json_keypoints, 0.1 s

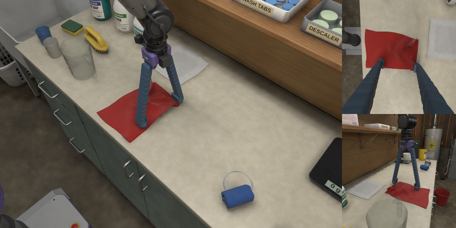R 730 -245 20, 0 0 -100, 99 -10 0, 153. Camera 277 -747 882, 43 42 -80, 69 -72 -1
{"arm": {"points": [729.6, -245.5, 139.9, 644.0, -236.4, 19.6, 815.9, -254.0, 20.1]}}

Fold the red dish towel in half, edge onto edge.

{"arm": {"points": [733.7, -245.5, 133.6, 642.1, -236.5, 12.8, 827.3, -255.5, 14.4]}}
